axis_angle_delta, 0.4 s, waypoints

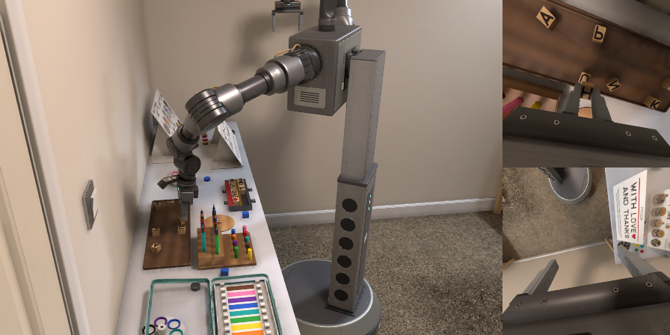R 343 -352 1389, 0 -1 -100, 84 54 0, 110. L 385 523 855, 10 8 -99, 61 -79 0, 20. Base. Camera -449 1698 1706, 39 -82 -42, -90 -43 -1

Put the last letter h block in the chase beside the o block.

right position: 0.0 0.0 0.0
left position: -2.1 -10.0 -0.2; rotation: -0.03 0.02 -1.00 4.3; gripper: 0.0
base: 0.0 0.0 0.0
